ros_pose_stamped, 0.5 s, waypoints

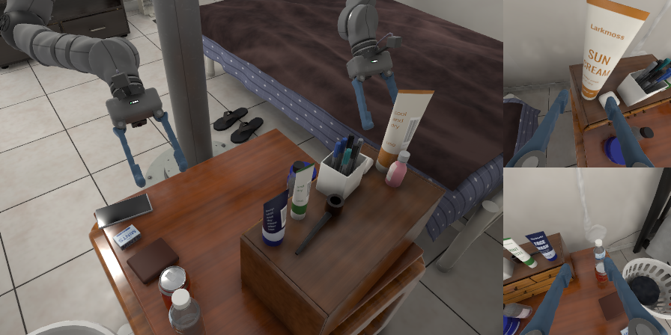R 695 -252 319, 84 5 -54, 6 -100 0, 68. L 715 294 280, 76 -9 -64, -13 -99 -1, 77. Camera 1197 -306 812, -63 31 -71, 43 90 1
right_pose: {position: {x: 0.6946, y: -0.2517, z: 0.3186}, orientation: {x: -0.876, y: -0.024, z: -0.482, w: 0.016}}
right_gripper: {position: 0.0685}
left_pose: {position: {x: 0.7153, y: 0.2943, z: 0.2801}, orientation: {x: 0.905, y: -0.060, z: 0.422, w: 0.022}}
left_gripper: {position: 0.0773}

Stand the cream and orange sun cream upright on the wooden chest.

right_pose: {position: {x: 0.6946, y: -0.2517, z: 0.3186}, orientation: {x: -0.876, y: -0.024, z: -0.482, w: 0.015}}
left_pose: {position: {x: 0.6397, y: 0.3598, z: 0.3202}, orientation: {x: 0.905, y: -0.045, z: 0.422, w: 0.016}}
